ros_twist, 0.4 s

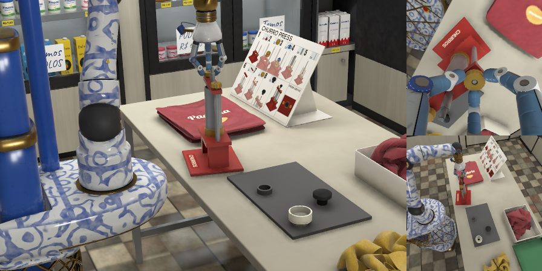R 447 219 278, 1 -1 -100, 99 12 1, 29, tips 0 -23 147, 20 12 147, -19 11 147. Camera -276 -1585 851, 33 87 -37, 93 -37 -4

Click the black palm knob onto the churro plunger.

twist: {linear: {x: 0.000, y: 0.000, z: -0.005}, angular: {x: 0.00, y: 0.00, z: 0.00}}
gripper: {position: 0.010}
thumb: {thumb_x: 0.000, thumb_y: 0.057, thumb_z: -0.031}
index: {index_x: -0.072, index_y: -0.042, index_z: -0.052}
middle: {middle_x: 0.073, middle_y: -0.042, middle_z: -0.052}
